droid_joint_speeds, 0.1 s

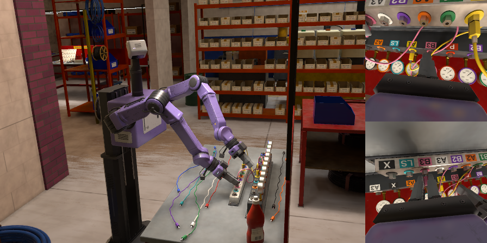R joints 121 9 17 100 -14 27 -28, 632 -117 67, 71 30 -64, -38 93 1, 13. L joints 119 -9 26 81 -106 -28 118, 673 18 103, 72 -9 -69, 13 99 1, 0. Torso joints 676. Base. Camera 1113 -1667 859, -42 86 -29, 91 42 -5

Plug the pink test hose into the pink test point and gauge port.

[0.01, 0.03, 0.00, 0.03, -0.03, 0.02, -0.01, 1.00, 0.00, 0.00, -0.01, -0.05, 0.08, 0.03, -0.11, 1.00, 0.000, 0.000, 0.000, 0.00]
